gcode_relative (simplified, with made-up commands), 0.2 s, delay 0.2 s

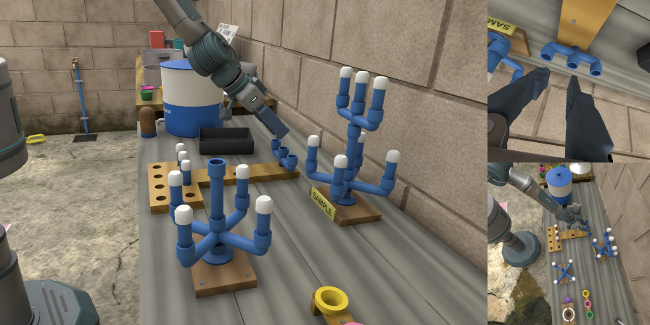R 683 -463 126, 64 -22 -73, 32 95 0, 33. Camera 101 -1097 401, 56 73 -40, 80 -60 2

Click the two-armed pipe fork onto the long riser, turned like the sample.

G91 G1 X2.9 Y1.3 Z-7.4 A0.0 B-0.1 C0.7 S33.3
